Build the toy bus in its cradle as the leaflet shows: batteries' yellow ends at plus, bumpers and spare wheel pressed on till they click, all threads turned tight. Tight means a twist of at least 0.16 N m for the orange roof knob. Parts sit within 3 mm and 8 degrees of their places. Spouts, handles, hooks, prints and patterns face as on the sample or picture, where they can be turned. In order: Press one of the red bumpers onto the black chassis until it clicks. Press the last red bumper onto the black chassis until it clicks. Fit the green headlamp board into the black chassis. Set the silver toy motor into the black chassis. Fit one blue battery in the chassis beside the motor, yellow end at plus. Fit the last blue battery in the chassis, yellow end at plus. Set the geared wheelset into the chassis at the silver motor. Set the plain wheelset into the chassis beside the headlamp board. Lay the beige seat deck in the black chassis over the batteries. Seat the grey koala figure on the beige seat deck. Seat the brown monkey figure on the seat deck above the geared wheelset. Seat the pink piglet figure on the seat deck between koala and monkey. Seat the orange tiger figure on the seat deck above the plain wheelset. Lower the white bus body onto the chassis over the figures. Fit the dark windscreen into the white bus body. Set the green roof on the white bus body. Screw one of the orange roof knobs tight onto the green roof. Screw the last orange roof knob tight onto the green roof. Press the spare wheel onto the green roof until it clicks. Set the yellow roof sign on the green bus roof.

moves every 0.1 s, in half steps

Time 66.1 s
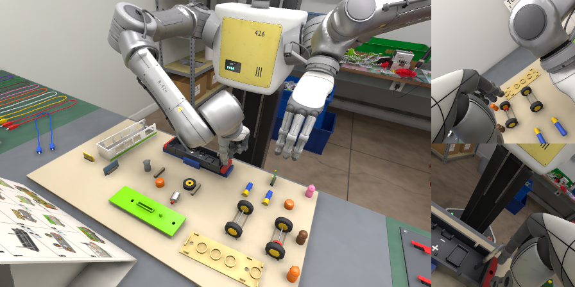C537 R517608382500600500548500588012t515527634i517562636m507547580r489543571e448531410 L548572359500600501546500589104t509510633i525388635m506387635r489387631e641491382

R498510502t501504500i501494500
R498512504500500500500t501505500i501494500
R500512504t501506500i500495500
R500512502
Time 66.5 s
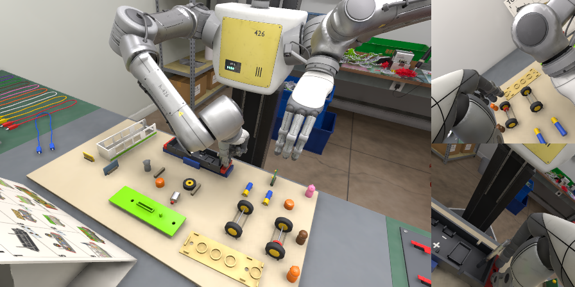C537 R517611382500600500548500588002t516533634i518556636m507547580r489543571e449533410 L548572359500600501546500589104t509510633i525388635m506387635r489387631e641491382

R500512502t501505500
R498518502t501505500
R496524502t501505500
R496528502t501505500
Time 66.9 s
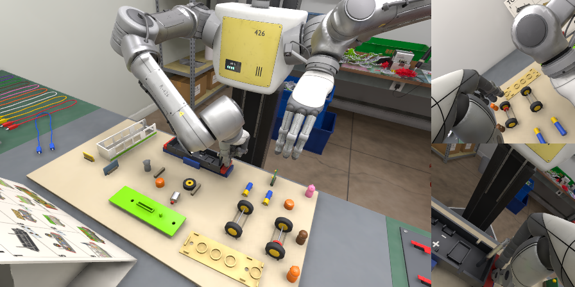C537 R517611382500600500548500588000t516537634i518554635m507547580r489543571e449533410 L548572360500600500546500589104t509510633i525388635m506387635r489387631e641490382

R496532502t501506500
Rt501506500
Rt501507500
R496522504t501508499
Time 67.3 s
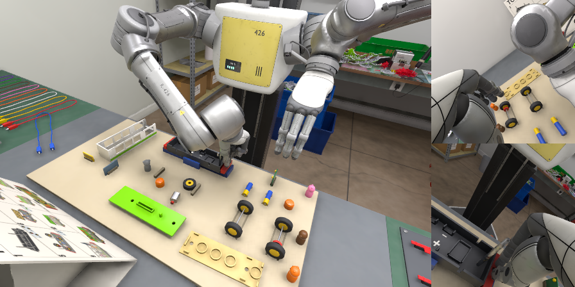C537 R517611381499600499548501588000t517539635i518556636m507547580r489543571e450533410 L548572360500600500546500589104t509510633i525388635m506387635r489387631e641491382

R496508504t501506498i501497499
R498494506t502513496i502490497m500500498r500500498
R498476508t502518494i503484494m500500496r500500497
R498464506t502518493i503483493r500500497
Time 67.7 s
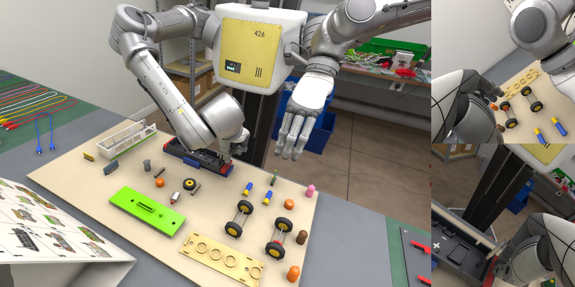C537 R517608381500600500548500588000t517543635i520553635m507547577r489544569e449532410 L547572359500600501546499589104t509510633i525388635m506387635r489387631e641491382

R500466504t501513496i500489496m500500497r500500497
R500482504t501509498i500496499m500500497r500500497
Rt501510498i501496499m500500497r500501498
R498498502t501507499i500499500m500500499r500501500
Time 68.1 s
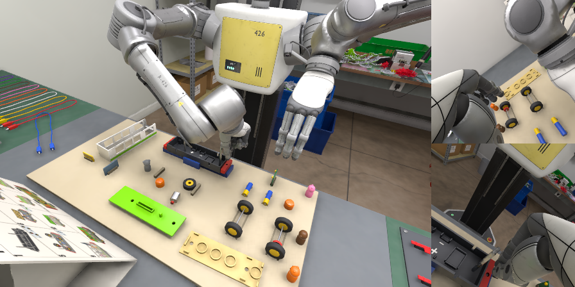C537 R517605382500600500548500588000t517542635i519554635m507547574r489544566e448529411 L548572359500600501546500589104t509510633i525388635m506387635r489387631e641491382

Rt501504499i499500500m500500503r500500502
Rt501505498i500498499r500500503
Rt501504499i501499500m500500503
Rt501506498i501496499r500500501
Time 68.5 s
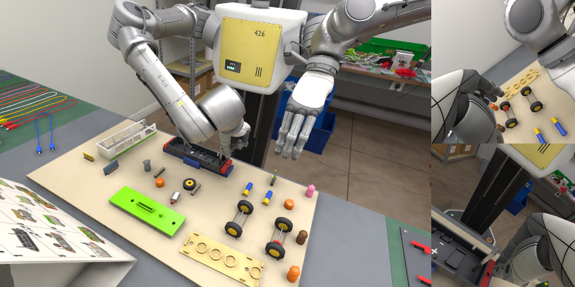C537 R517605382500600500548500588000t517543635i518557636m507547577r489544569e448529411 L548572359500600501546500589104t509510633i525388635m506387635r489387631e641491382

R502498502500504500500m500500499 L502498502
R514498497504518504500t501502499i500498499m500499500 L518500501
R530498492506536506500t499495499i499506500m500500502r500499502e514500495 L538502498
R547496487510558507500t499491499i498515501m500500503r500499503 L564504492
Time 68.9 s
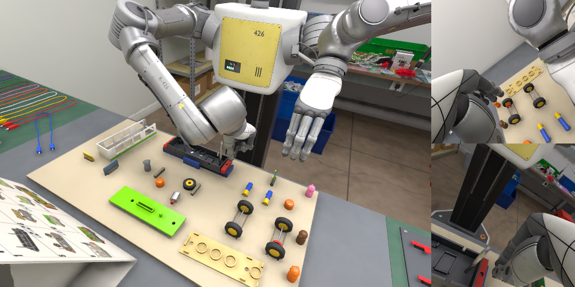C537 R521605380497600504564498577000t517540634i518556636m507547578r489543570e450529410 L553572358500600500546500589104t509510633i525388635m507387635r489387631e646493385

R559496482515576509500t499492499i498513500 L581506489498502500500
R565496480516586507500i499508499 L593508488
R565496480518590503500 L599508488
R563496480520592499500 L599506488
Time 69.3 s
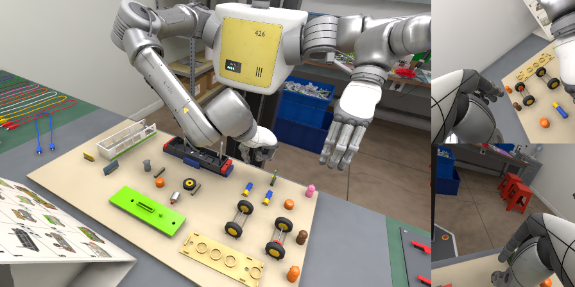C537 R536604376500598520597496523007t516534634i517567636m507547580r489543572e451529410 L574574355499600500547501588104t509510633i525388635m506387635r489387631e666507402

R561496480520592497500t500500501 L599506486e560570590
R559496480518588493500 L589508488e545564579
R553500485513578491500 L576512491
R536512492509556491500t500501500 L550518495
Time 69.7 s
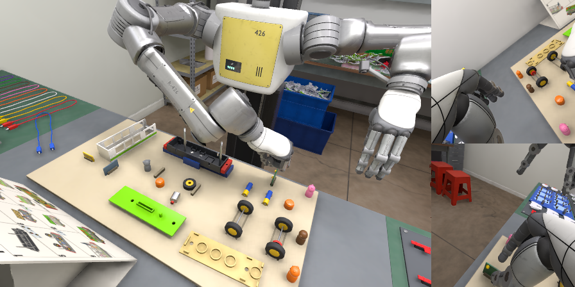C537 R549604372518594527593493464007t516534635i517567636m507547580r489543572e449527410 L593577352499600500547501588104t509510633i525388635m506387635r489387631e677521421

R520520495504534494500 L522522499
R508516498502518496500 L506516500
R502506502500506498500
hold
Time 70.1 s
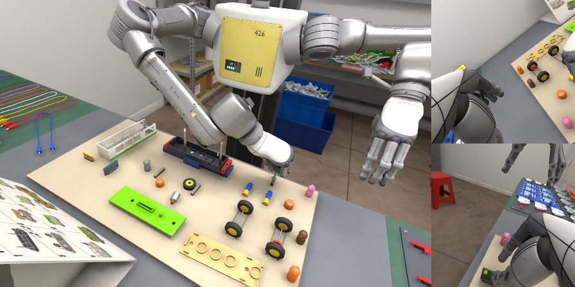C537 R551607371523594527588492453007t516534635i517567636m507547580r489543572e449528410 L594580352500600500547500588104t509510633i525388635m506387635r489387631e678522423

hold
R500510504
R500524502
R500526502
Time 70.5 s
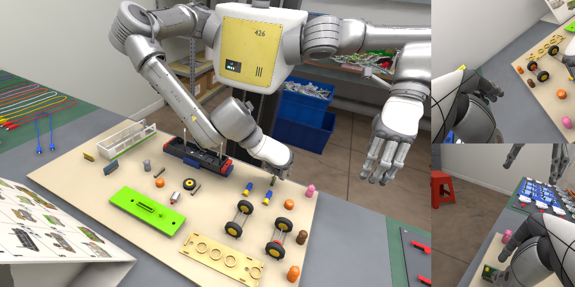C537 R551610371523594527588492453007t516534635i517567636m507547580r489543572e449531410 L594580352500600500547500588104t509510633i525388635m506387635r489387631e678522423

R500522502
R500512504
hold
hold
R498498502
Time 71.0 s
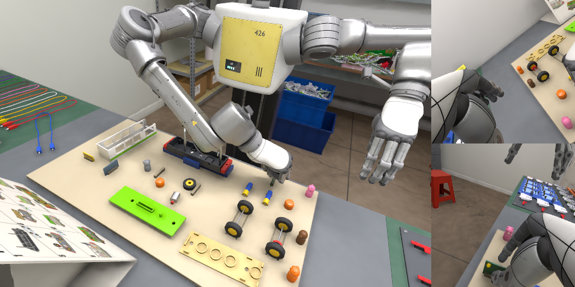C537 R551613371523594526588492453007t516534635i517567636m507547580r489543572e450533410 L594580352500600500547500588104t509510633i525388635m506387635r489387631e678522423

Rt500502500i500498500
Rt501506500i500495500
hold
Rt501505500i501494500
Rt501505500i501495500
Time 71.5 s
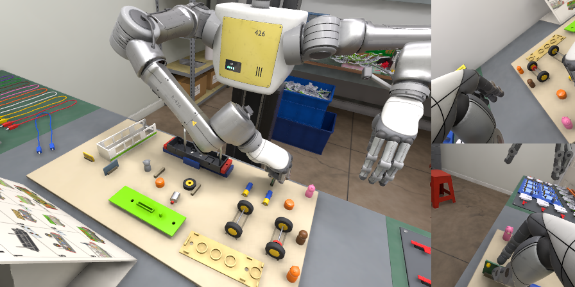C537 R551613371523594526588492453000t517540635i517562636m507547580r489543572e450533410 L594580352500600500547500588104t509510633i525388635m506387635r489387631e678522423

Rt501505500i501495500
Rt501505500i501495500
Rt501504498i501494498r500500499
Rt501510496i502488495m500500497r500500497
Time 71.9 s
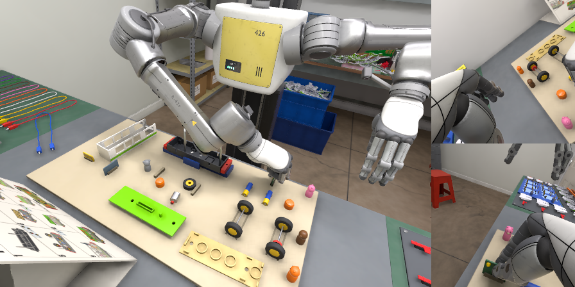C537 R551613371523594526588492453000t517543635i518558636m507547580r489543571e450533410 L594580352500600500547500588104t509510633i525388635m506387635r489387631e678522423

Rt502516493i503483492
Rt502517493m500500496r500500497
R498494504t502517493m500500497r500500497
R498474504t502516494i501484493m500500497r500500497
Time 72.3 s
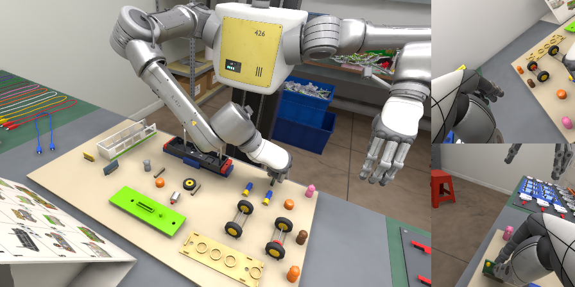C537 R551613371523594526588492453000t518544634i520557635m507547576r489543568e450533410 L594580352500600500547500588104t509510633i525388635m506387635r489387631e678522423

R500450502t502515494m500500497r500500497
R496420504t502515494m500500497r500501497
R488400507
R465400516t502515494m500500497r500501497
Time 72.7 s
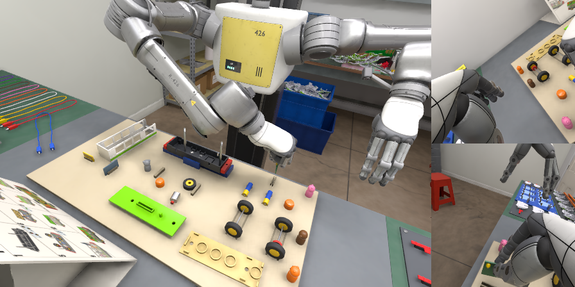C537 R550597372523594526588492453000t518545634i520557635m507547572r489544564e448520412 L594580352500600500547500588104t509510633i525388635m506387635r489387631e678522423

R438412528500500500500
R412438536m500500497r500501498
R396462542
R391480545m500501498r500502499
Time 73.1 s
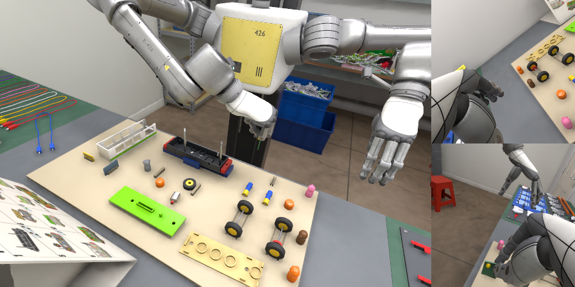C537 R536584377523594525588491453000t518545634i520557635m507547569r489545561e432509423 L594580352500600500547500588104t509510633i525388635m506387635r489387631e678522423

R389486545
R389488547
R389488547e417512579
R389488547502498498500e423514583
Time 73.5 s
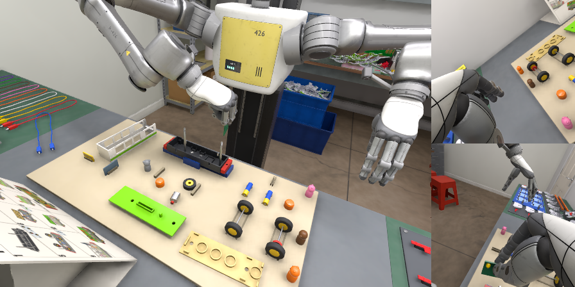C537 R509580388523594525588491453000t518545634i520557635m507548568r489547561e413508439 L594580352500600500547500588104t509510633i525388635m506387635r489387631e678523424

R387490545e433506586
R387492545e441504588
R391500545
R400526542
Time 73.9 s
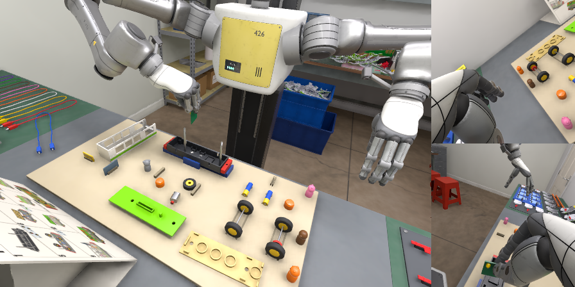C537 R485578397524594525588490453000t518545634i520557635m507548568r489547561e400509459 L594580352500600500547500588104t509510633i525388635m506387635r489387631e678523424

R414558535
R443584524
R473592512t504515494
R492576504t505515494
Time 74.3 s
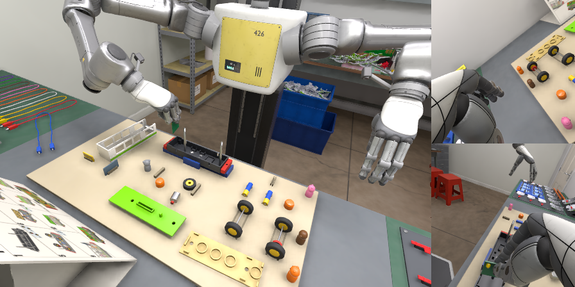C537 R473594402524593526588490453000t518545634i520557635m507548568r489547561e395519465 L594580352500600500547500588104t509510633i525388635m506387635r489387631e678523424

R500550504t505515494i501483493
R500524504t505515494
R500506502498500500500t505515494
Rt505515494
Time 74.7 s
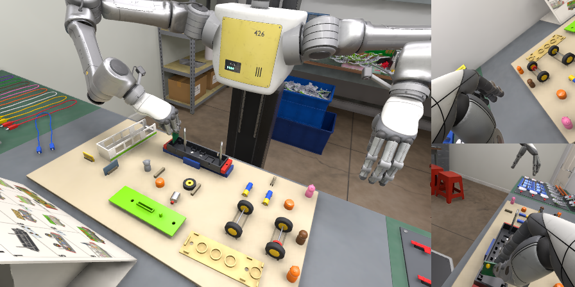C537 R473601402524593526588490453000t518545634i520557636m507548568r489547561e394523464 L594580352500600500547500588104t509510633i525388635m506387635r489387631e678523424

Rt505515494
R498500502500502500500t505516494
R498502500508506500500t505516494
R496504498514510499500t505516494
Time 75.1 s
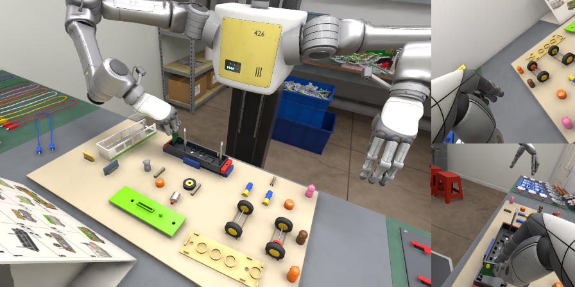C537 R472601402525593528587491451000t518545634i520557636m507548568r489547561e394523464 L594580352500600500547500588104t509510633i525388635m506387635r489387631e678523424

R496504496518512497500t506516494
R496504496518512495500t506516494
R496506496518512495500t506516494
R496508498516512497500t506516494
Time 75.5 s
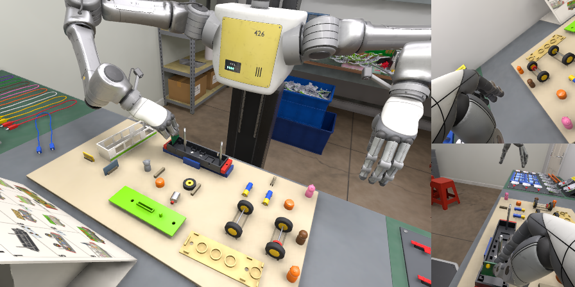C537 R472602401531588537582496443000t518545634i520557636m507548568r489547561e395524462 L594580352500600500547500588104t509510633i525388635m506387635r489387631e678523424

R496508500510508497500t506516494
R498506502t506516494
R498504504t507516494
R496502504t507516494
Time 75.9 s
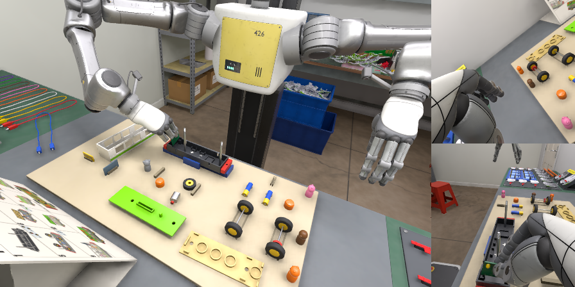C537 R472604401533585540580497440000t518545634i520557636m507548568r489547561e395526461 L594580352500600500547500588104t509510633i525388635m506387635r489387631e678523424

R502502500t507516494
R506502498t507515494
R502502500t507516494
R496504502t508516494
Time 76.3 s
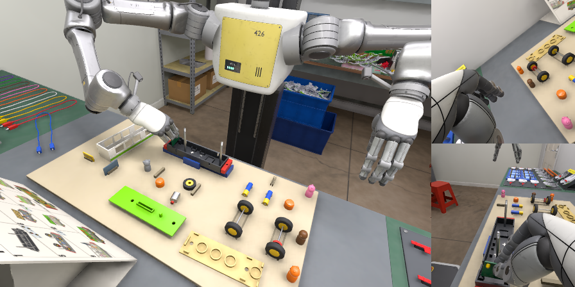C537 R472605401533585540580497440000t518545634i520557636m507548568r489547561e396526460 L594580352500600500547500588104t509510633i525388635m506387635r489387631e678523424

R494504502498500502500t508516494
R496502500496500502500t508515494
R500500502494500502500t508515494
R502500504492498504500t508515494
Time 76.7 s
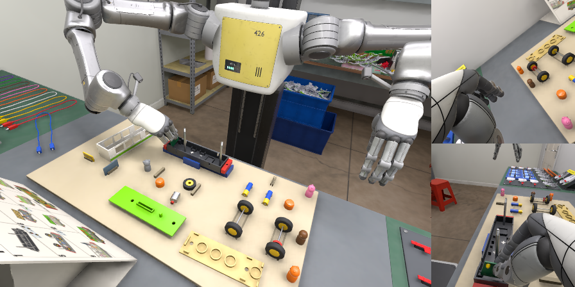C537 R471606400532587538580497440000t518545634i520557636m507548568r489547561e395526461 L594580352500600500547500588104t509510633i525388635m506387635r489387631e678523424

R500498506492492504500t508515494
R500498506492486502500t508515494
R500498504494498500500t508515494
R500500504498512502500t508515494
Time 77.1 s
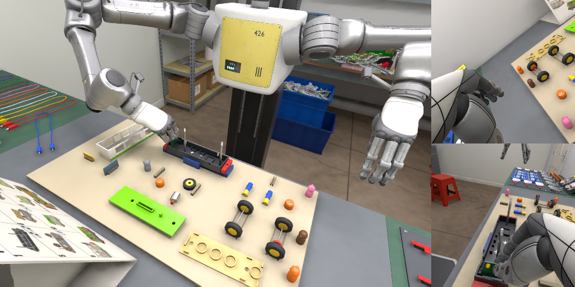C537 R472606401528589535583496444000t518545634i520557636m507548568r489547561e395526461 L594580352500600500547500588104t509510633i525388635m506387635r489387631e678523424

R500500504498520502500t508515494
R502498504496520502500t508515494
R502500506494508504500t508515494
R502500508492496504500t508515494
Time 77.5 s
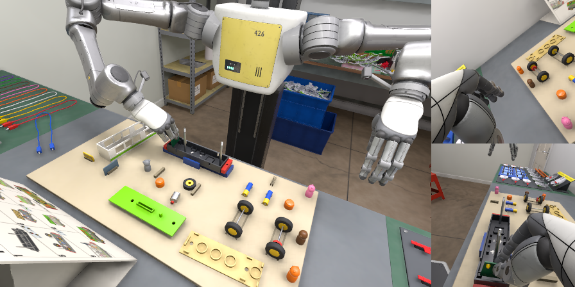C537 R472606401529591530576496435000t518545634i521557636m507548568r489547561e394524464 L594580352500600500547500588104t509510633i525388635m506387635r489387631e678523424

R502500508490490505500t508515494
R503502510490488505500t508515494
R502502508492492502500t508515494
R500502506t508515494
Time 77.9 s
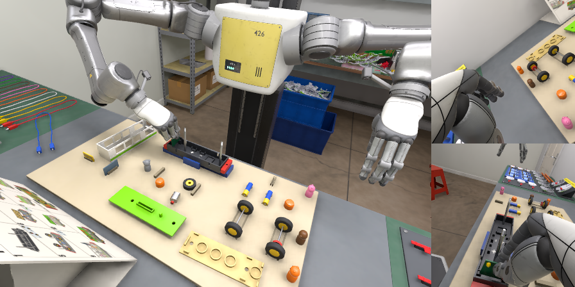C537 R472606402525594525580495441000t518545633i520558636m507548568r489547561e394523465 L594580352500600500547500588104t509510633i525388635m506387635r489387631e678523424

Rt508515494
Rt508515494
R500502506t508515494
R500496506t508515494
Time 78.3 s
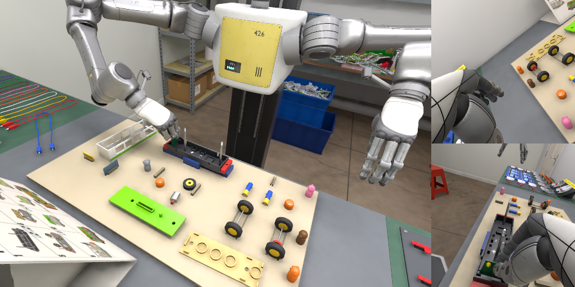C537 R472606402525594525580494441000t518545633i520558636m507548568r489547561e394523465 L594580352500600500547500588104t509510633i525388635m506387635r489387631e678523424

R500488506t508514494
R500484504t508515494
R498484502t508515494
R498488502t508515494
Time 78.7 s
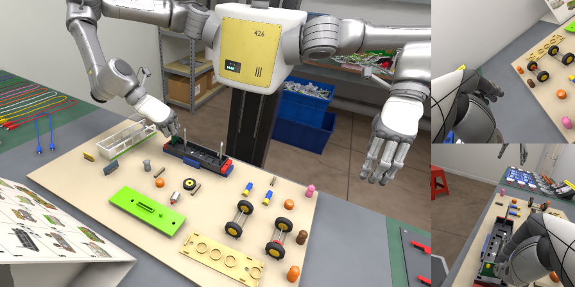C537 R472603402525594525580494441000t518545633i520557636m507548568r489547561e394521466 L594580352500600500547500588104t509510633i525388635m506387635r489387631e678523424

Rt508515494
R500498502t508515494
Rt508515494
R500500502502500500500t508515494
R498500500508504496500t508515494
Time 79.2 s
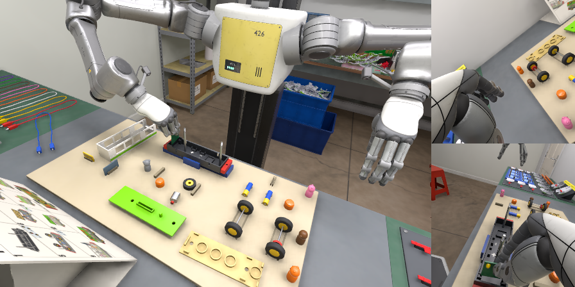C537 R472603402525593525580495441000t518545633i520557636m507548568r489547561e394521466 L594580352500600500547500588104t509510633i525388635m506387635r489387631e678523424

R496502496511508489500t508515494
R494504494513508485500t508515494
R494504496513508485500t508515494
R496506500507506492500t508515494
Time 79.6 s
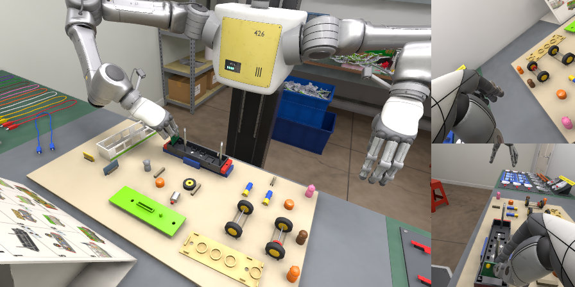C537 R472603401535588533576493436000t518545633i520557636m507548568r489547561e394525465 L594580352500600500547500588104t509510633i525388635m506387635r489387631e678523424

R500508502t508515494
R500504504500500500500t508515494
R496502504t508515494
R500502500t508515494
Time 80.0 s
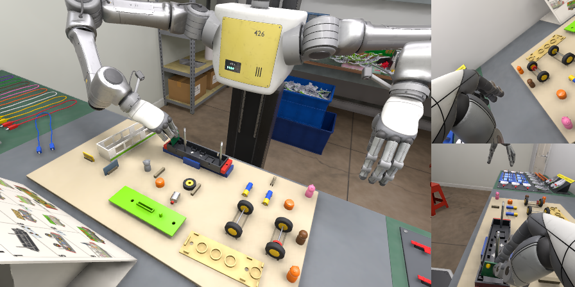C537 R472604401536587533576493435000t518545633i520557636m507548568r489547561e393527466 L594580352500600500547500588104t509510633i525388635m506387635r489387631e678523424

R506502498t508515494
R504502500t508515494
R496504502t508515494
R494504500t508515494
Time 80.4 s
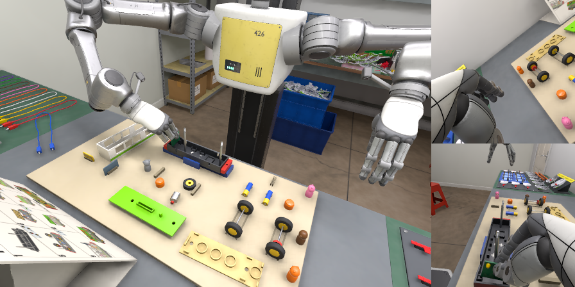C537 R472605401536587533576494435000t518545633i520557636m507548568r489547561e394527465 L594580352500600500547500588104t509510633i525388635m506387635r489387631e678523424

R496502500496500500500t508515494
R500500502492500502500t508515494
R500500506492500504500t508515494
R500500506492492504500t508515494
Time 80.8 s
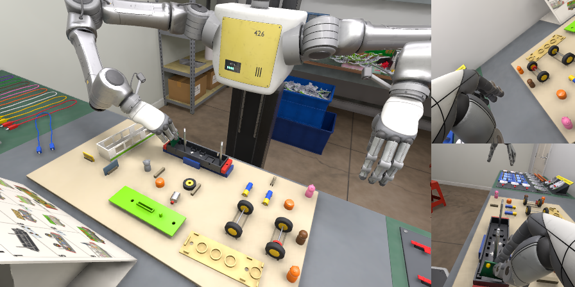C537 R472606401535589530576492435000t518545633i520557636m507548568r489547561e393527466 L594580352500600500547500588104t509510633i525388635m506387635r489387631e678523424

R500500506492486502500t508515494
R502500504496498502500t508515494i500482492
R502500504498512502500t508515494
R502500506498520502500t508515494i502484493
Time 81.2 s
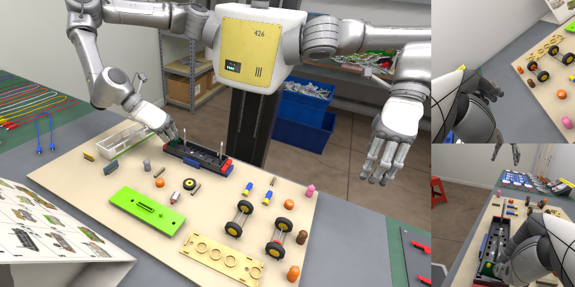C537 R472606401532590528578492438000t518544633i518557635m507548568r489547561e393527466 L594580352500600500547500588104t509510633i525388635m506387635r489387631e678523423

R500498506496520502500t508515495
R500498506492508504500t508515495
R500500506490496505500t509516494i503485494
R500500508490490505500t509516494
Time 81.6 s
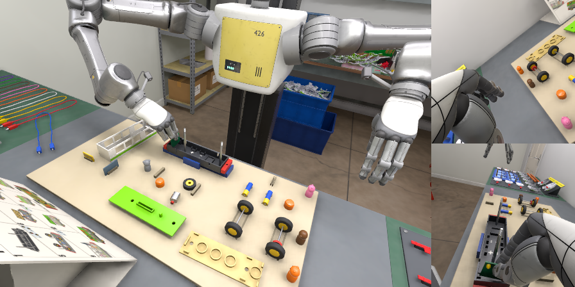C537 R472606401532593521573491432000t517544634i518557635m507548568r489547561e392525469 L594580352500600500547500588104t509510633i525388635m506387635r489387631e678523424

R500500508490488505500t509516494
Rt508516494i502484493
R500498504498498502500t509515494i502483493
Rt508515494
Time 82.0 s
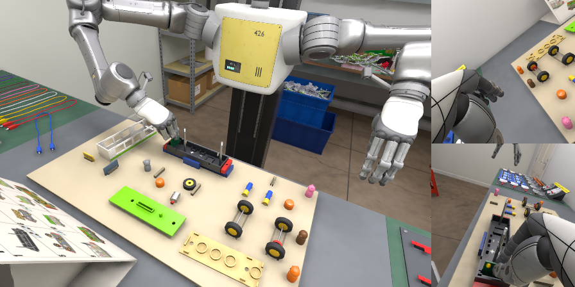C537 R472607402528594518576490436000t518544634i519557635m507548568r489547561e392525469 L594580352500600500547500588104t509510633i525388635m506387635r489387631e678523423

Rt508515494
R500500502t508515494
R500504504496500502500t508515494
R502510506494498504500t508515494
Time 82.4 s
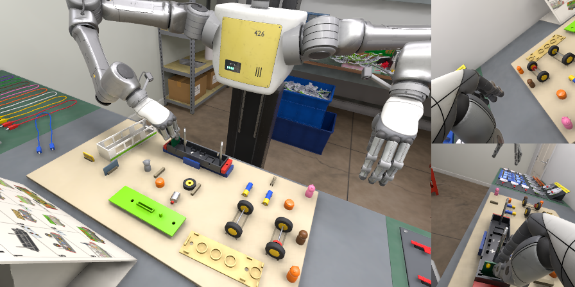C537 R472607402527595518577490436000t518545634i520557636m507548568r489547561e392525469 L594580352500600500547500588104t509510633i525388635m506387635r489387631e678523424

R502510506t508515494
R500510504t508515494
Rt508515494
Rt508515494
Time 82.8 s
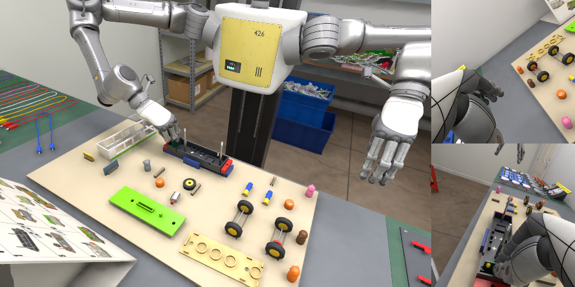C537 R472609403526595516577490437000t518545633i520557636m507548568r489547561e392526469 L594580352500600500547500588104t509510633i525388635m506387635r489387631e678523424

Rt508515494i501482492
Rt508515494
Rt508515494
Rt508515495i499482492
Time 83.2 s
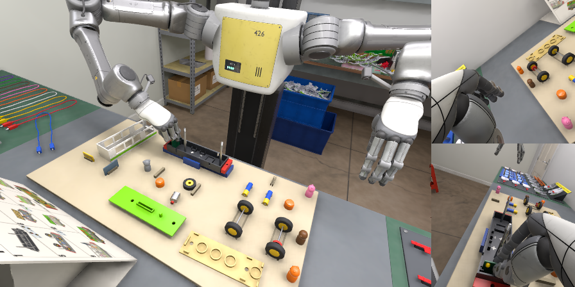C537 R472609403526595516577490437000t518545633i523557636m507548568r489547561e392526469 L594580352500600500547500588104t509510633i525388635m506387635r489387631e678523423

Rt508515495
Rt508515495
Rt506511496i498485494
Rt502504498i499495498
Rt500499500i501500500
R500500502i502501500
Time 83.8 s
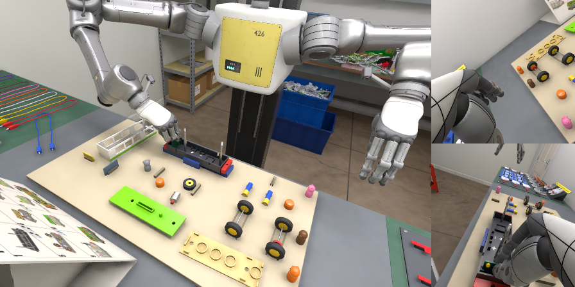C537 R472609403526595516577490437000t517544634i522558636m507548568r489547561e392526469 L594580352500600500547500588104t509510633i525388635m506387635r489387631e678523423

Rt500499500
Rt500499500i500500499
Rt499496500i500503499m500500501
Rt499493500i499506499m500499504r500499503
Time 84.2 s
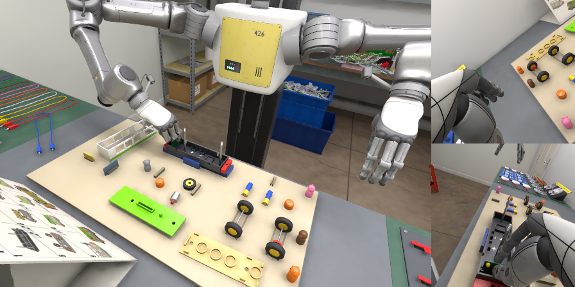C537 R473609403526595516577490437000t517543633i523560635m507548568r489547561e392526469 L594580352500600500547500588104t509510633i525388635m506387635r489387631e678523423

Rt498491500i496506500m500498507r500499506
Rt498490501i495503500m500498508r500499506
Rt498490502m500500507r500499506
Rt498490502i498500500m500501505r500498505
